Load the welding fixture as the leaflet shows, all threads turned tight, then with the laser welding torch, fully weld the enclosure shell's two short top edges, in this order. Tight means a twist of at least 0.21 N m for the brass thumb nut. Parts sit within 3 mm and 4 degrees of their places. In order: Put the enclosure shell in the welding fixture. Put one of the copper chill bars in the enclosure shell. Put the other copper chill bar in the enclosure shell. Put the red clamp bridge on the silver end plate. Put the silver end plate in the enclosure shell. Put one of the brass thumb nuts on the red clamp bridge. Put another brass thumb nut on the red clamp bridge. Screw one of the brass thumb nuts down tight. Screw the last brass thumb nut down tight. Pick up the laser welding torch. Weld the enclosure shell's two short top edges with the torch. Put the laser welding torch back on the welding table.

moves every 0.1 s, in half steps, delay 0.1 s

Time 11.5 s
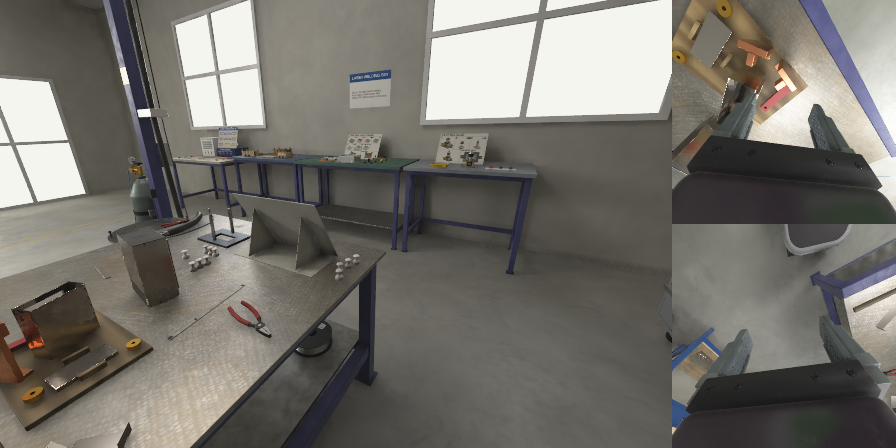C520 R419559227500600500437500578094e396438214 L306577383500600500400500494074e303468337

L503498497 B485559429
B486553436
B488546444
B489538454
B492529464
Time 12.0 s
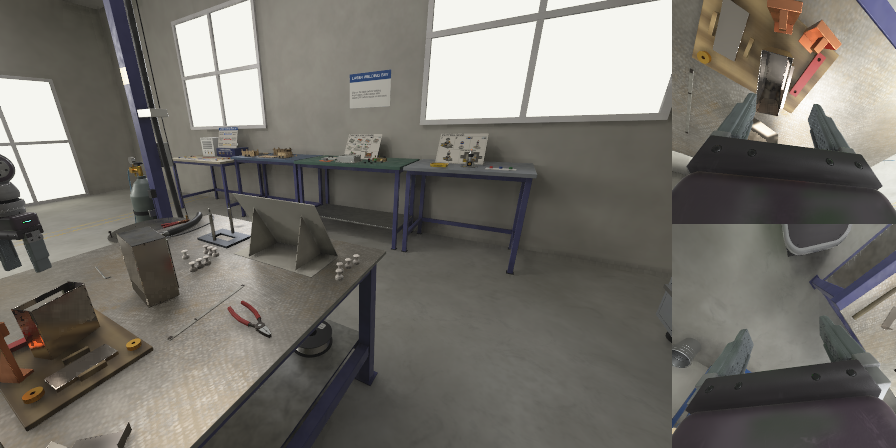C520 R398559221500600500456500590094e371438213 L321577398500600500401500516074e307467354

B494520476
B497511487
hold
hold
hold
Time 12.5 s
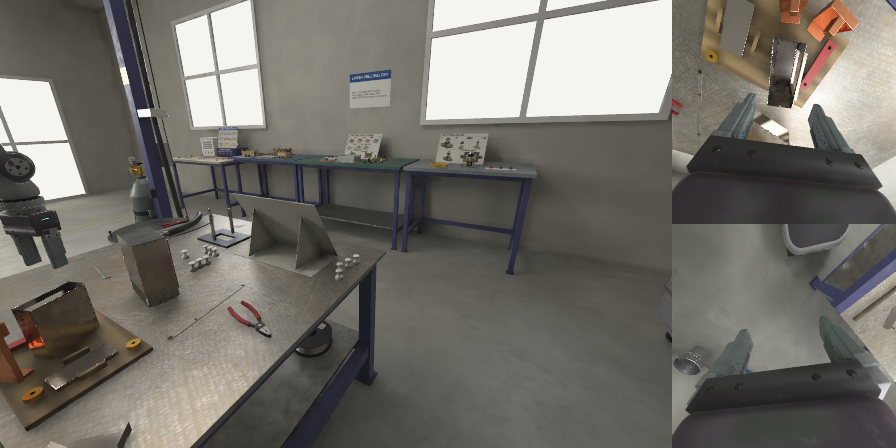C520 R393559221500600500460500592094e366438214 L325577401500600500402500520074e309467357

hold
hold
hold
hold
hold
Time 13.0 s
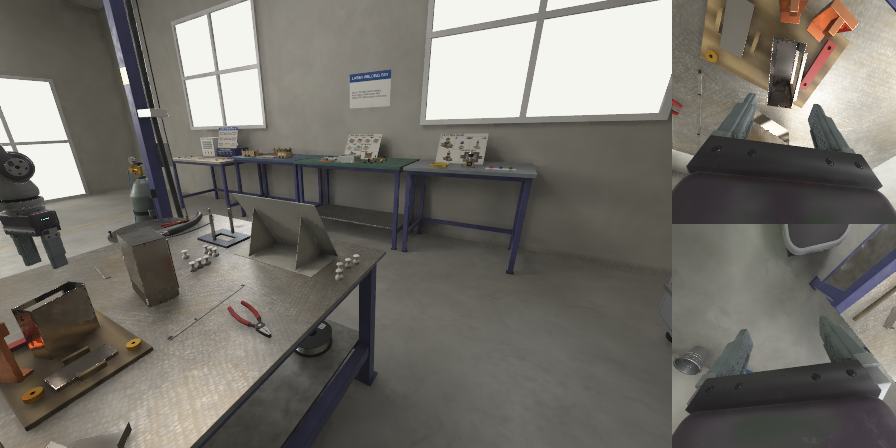C520 R393559221500600500460500592094e366438214 L325577401500600500402500520074e309468358

L500504494
L499512492
L498524487500498500500
L499534483500496500500
L497544482
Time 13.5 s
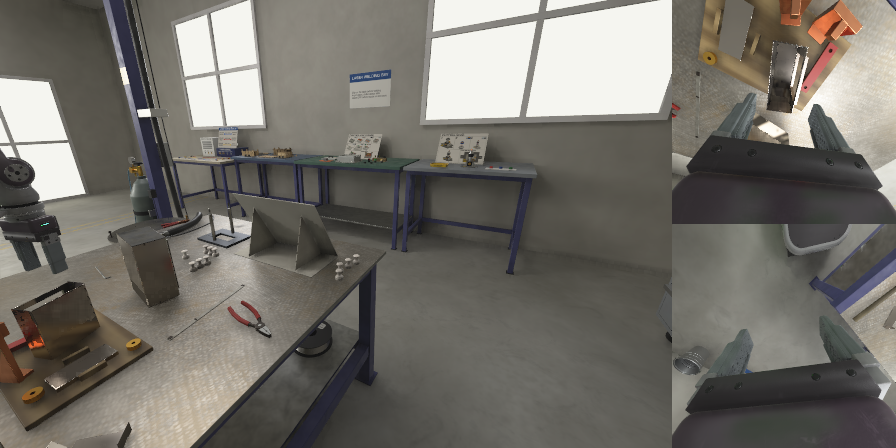C520 R393559221500600500460500592094e366438214 L325582399500600499402500519074e310470358

L497548485503498500500
L499548489
L500546494
L498540496
L498532499
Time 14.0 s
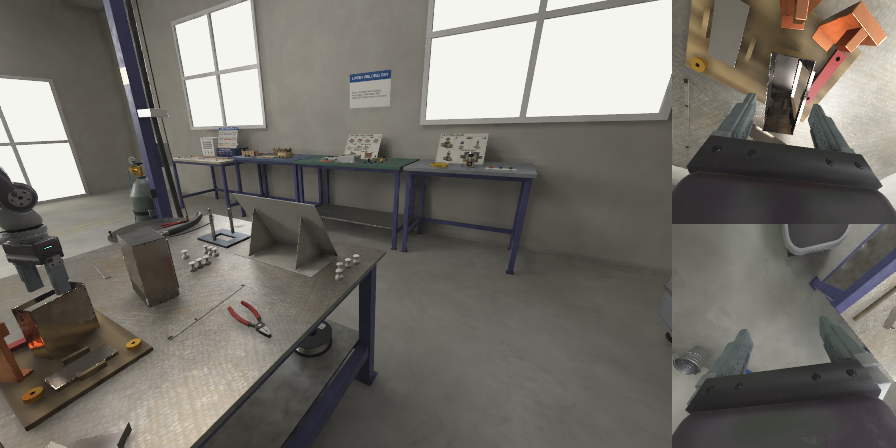C520 R393559221500600500460500592094e366438214 L325594397500600500402500518074e311478360

L498520499
L498510499
L500504497
L500500497
hold
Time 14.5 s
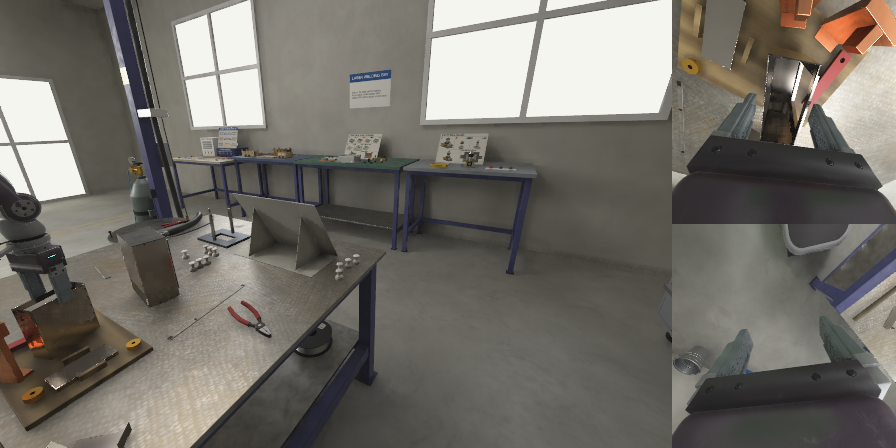C520 R393559221500600500460500592094e366438214 L325599397500600500402500518074e311482361

L498496499500500500460
L498496499500500500460
L498498499500500500460
L498498499500500500490
L498498499500500500490
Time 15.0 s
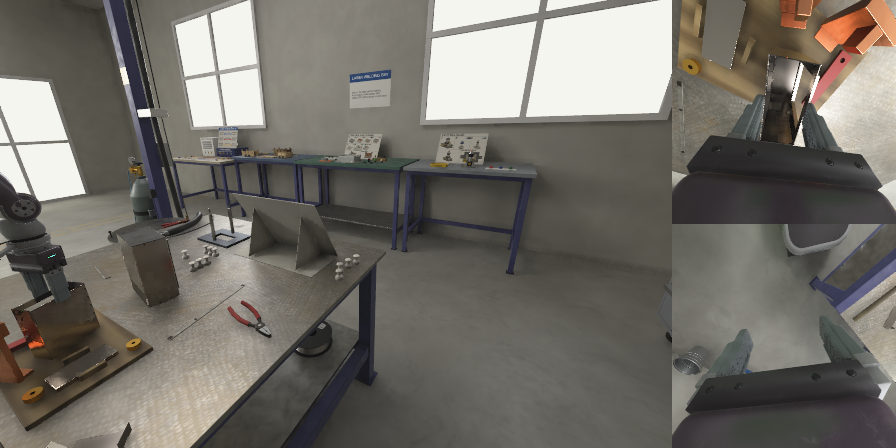C520 R393559221500600500460500592094e366438214 L325599397500600500402500518054e311482361

L498498499500500500490
hold
hold
hold
hold
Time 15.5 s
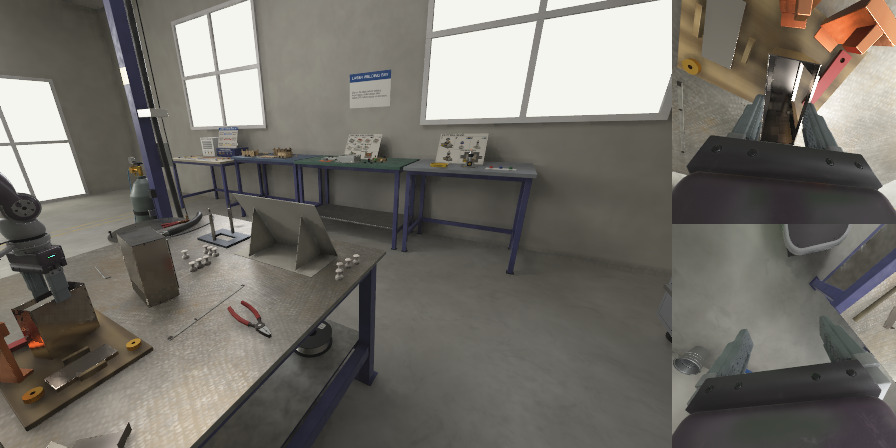C520 R393559221500600500460500592094e366438214 L325599397500600500402500518054e311482361

L500488497
L500474497
L498448499
L497426497
L500404497
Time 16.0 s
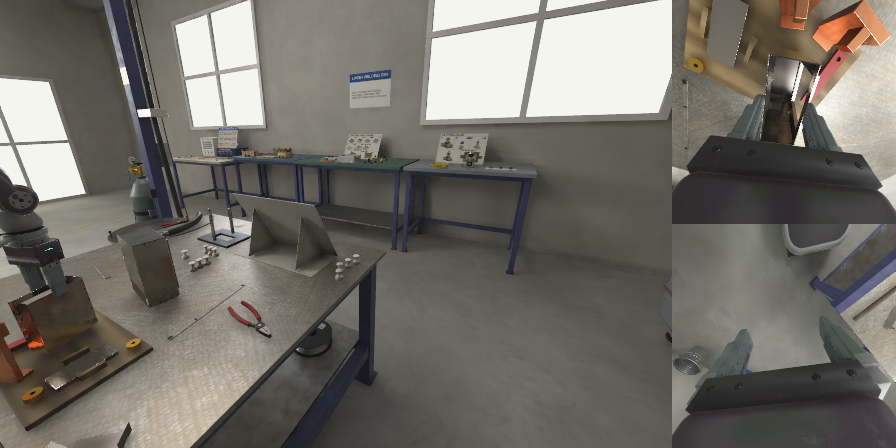C520 R393559221500600500460500592094e366438214 L325590397500600500402500518054e310475359

L500394497
L500392497500496500500
L498400499500492500500
L500414500500482500500
L499432502500470500500
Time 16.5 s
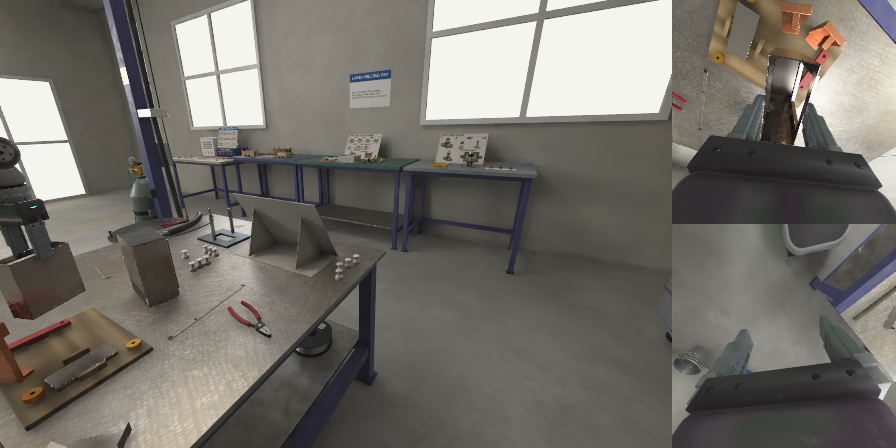C520 R393559221500600500460500592094e366438214 L325565397500600500401500512054e308457352

L499454502500454500500
L500472503501440498500
L502482501503434500500
L500484503502432501500
L499484502500432500500
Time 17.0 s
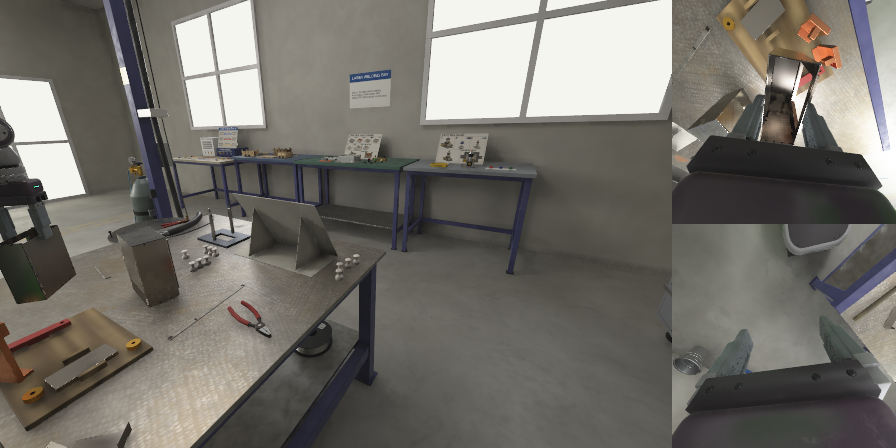C520 R393559221500600500460500592094e366438214 L325559398499600500408500460054e307454350

L499484502500432500500
L500484500500432500500
L500484500501430498500
L499486502503430500500
L499486502502432501500
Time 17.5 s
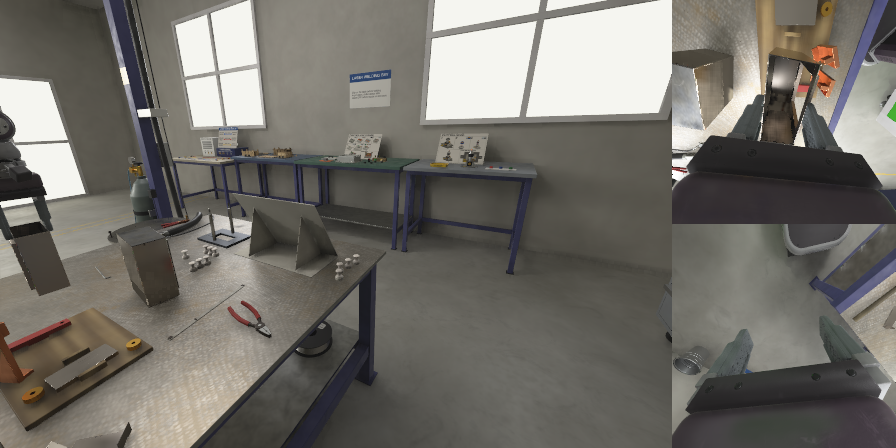C520 R393559221500600500460500592094e366438214 L325556399500600500444500417054e307453350

L502484501500432500500
L502484501500430500500
L499484502501430498500
L499486502501432498500
L499486502500440500500
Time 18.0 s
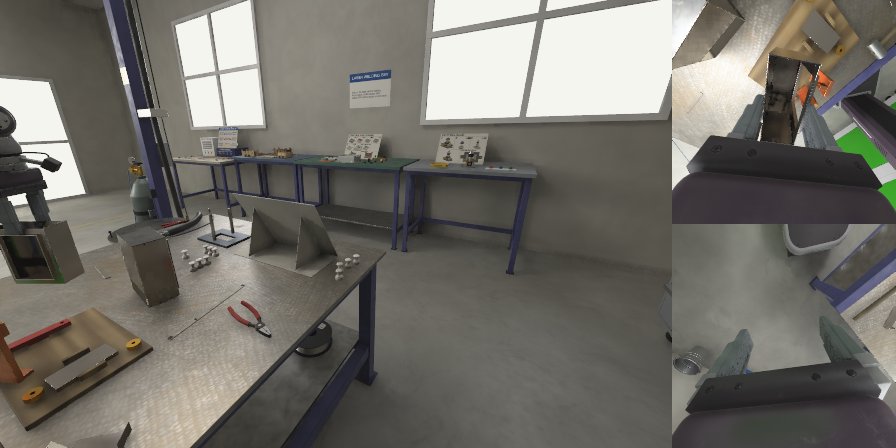C520 R393559221500600500460500592094e366438214 L325553400500600500510500401054e306452349

L500486500502448501500
L500490500502462501500
L500492497500478500500
L500494497500490500500
hold
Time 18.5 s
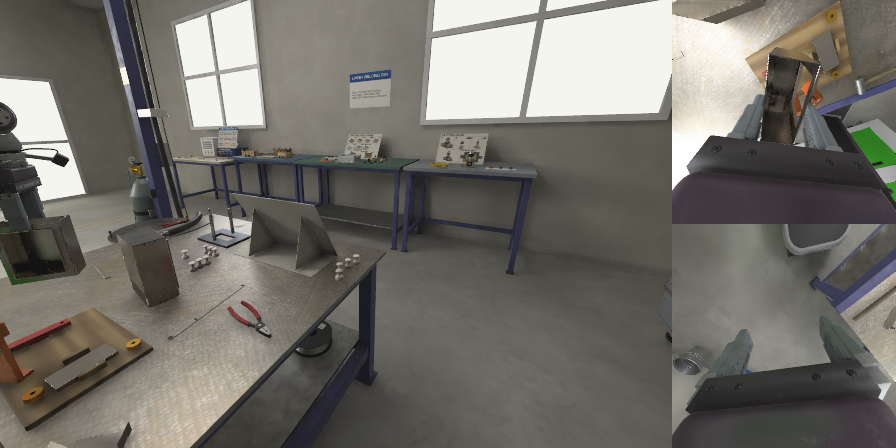C520 R393559221500600500460500592094e366438214 L325552401500600500539500408054e306452349

hold
hold
hold
hold
B502496500
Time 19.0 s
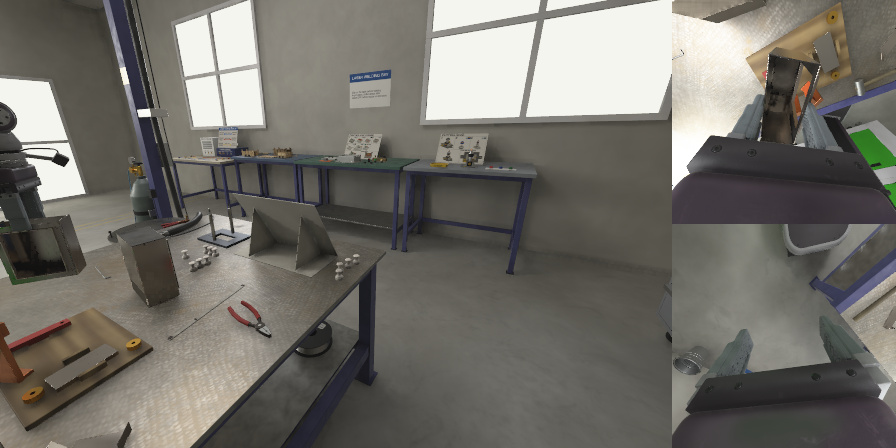C520 R393559221500600500460500592094e366438214 L326552401500600500539500408054e306452349

L497494497500498500500 B507488500
B512478501
B517469501
B521460502
B525453502
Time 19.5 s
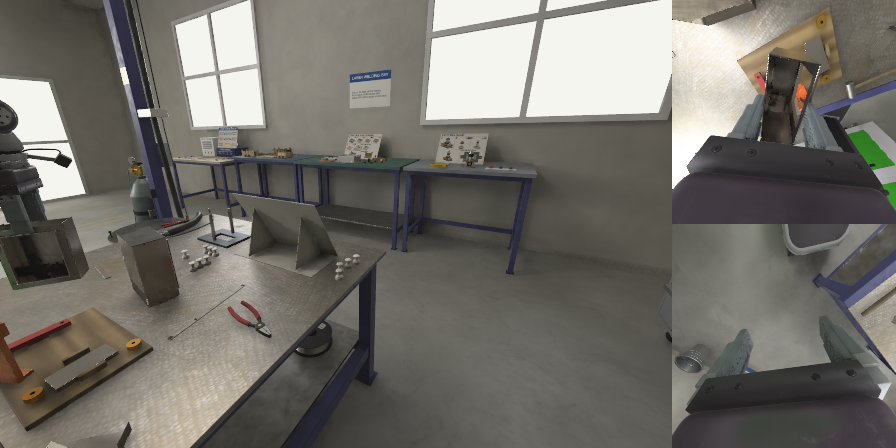C520 R404559212500600500460500592094e378438205 L336552392500600500540500409054e317451340

B528448502
B530444502
B532440502
B533437502
B534436502
